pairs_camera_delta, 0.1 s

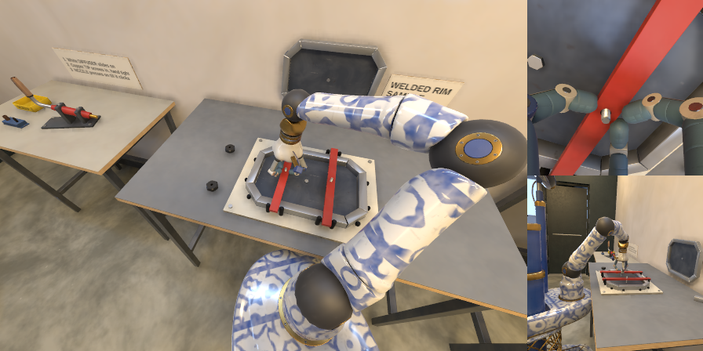R 65 -13 684, -6 62 79, -96 -26 13, 20, tips 0 -26 133, 10 10 130, -10 10 130. Base. Camera 561, 0 -64 -77

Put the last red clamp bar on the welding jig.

position x=+0 y=+2 z=+2 rotation rx=+0.0 ry=+0.1 rz=-0.1 grip=-15 thumb thumb_x=+0 thumb_y=+20 thumb_z=-15 index index_x=+3 index_y=-14 index_z=-4 middle middle_x=-2 middle_y=-14 middle_z=-4 | base forward=+0 left=+0 turn_left=+0.0
